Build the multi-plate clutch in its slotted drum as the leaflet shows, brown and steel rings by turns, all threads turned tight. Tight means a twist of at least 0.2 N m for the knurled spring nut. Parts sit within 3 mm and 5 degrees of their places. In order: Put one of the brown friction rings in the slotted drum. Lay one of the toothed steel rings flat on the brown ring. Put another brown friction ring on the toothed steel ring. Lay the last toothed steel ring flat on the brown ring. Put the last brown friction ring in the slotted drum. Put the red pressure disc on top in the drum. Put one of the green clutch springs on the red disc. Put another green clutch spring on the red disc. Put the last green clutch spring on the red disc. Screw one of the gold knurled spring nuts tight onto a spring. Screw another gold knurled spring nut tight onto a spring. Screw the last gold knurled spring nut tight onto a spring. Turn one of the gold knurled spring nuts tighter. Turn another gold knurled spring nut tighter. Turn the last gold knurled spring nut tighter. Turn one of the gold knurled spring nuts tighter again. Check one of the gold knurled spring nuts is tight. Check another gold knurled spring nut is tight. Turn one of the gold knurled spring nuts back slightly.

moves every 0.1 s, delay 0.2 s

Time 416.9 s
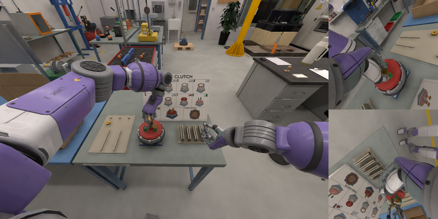C545 R546606328463533587497593464014t514523624i524550625m507552625r490543556e617542254 L481615353500600499553500585018t517470624i525438625m506438625r490457556e450542325 E514545

L500500499501474501500t500501500m500499500
L499500500501453501500t500501500i500498500m500498500
L499500501500443500500t500501500i500498500m500497500e471505497
L498500501500441500500t500502500i500498500
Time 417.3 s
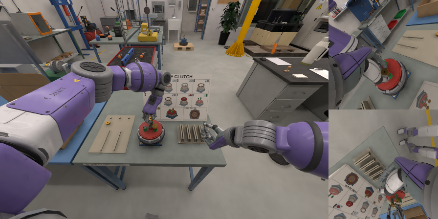C545 R546606328463533587497593464014t514523624i524550625m507552625r490543556e617542254 L481615353500600500541500591022t517473625i525436625m505437625r490457556e448543325 E514545

L499500500500441500500e452499490
L499500499500441500500t500501500i500499500m500499500r500501501
L499499500500440500500t499500500i500499500m500498500r500502505
L499500500500441500500i499499500m501498500r500501505e445493477
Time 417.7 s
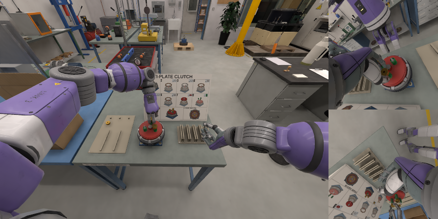C545 R546606328463533587497593464014t514523624i524550625m507552625r490543556e617542254 L481615353499600500462500592026t516475625i525434625m505434625r490457556e434545322 E514545

L499500500501442499500i499499500r500501505
L499500500501443499500r500501505
L499499499501453499500r500501504e471482482
L500499499500461499500
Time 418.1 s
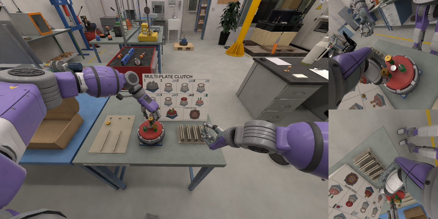C545 R546606328463533587497593464014t514523624i524550625m507552625r490543556e617542254 L481615353498600500406499533028t516475625i524433625m506432625r490458561e413542314 E514545

L500499500501466499500r500500501
L500500499500469500500r500500501e497476498
L500499499500473500500
L501499499500474499500
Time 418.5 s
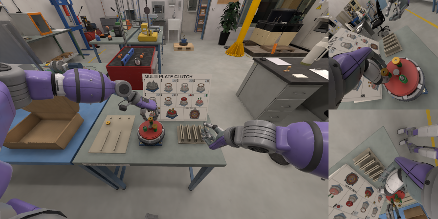C545 R546606328463533587497593464014t514523624i524550625m507552625r490543556e617542254 L480615353499600500404499473028t516475625i524432625m506432625r490459565e404535309 E514545

L501501499500475499500
L500500500500475500500
L500500500500468501500e498515499
L500500501500458500500
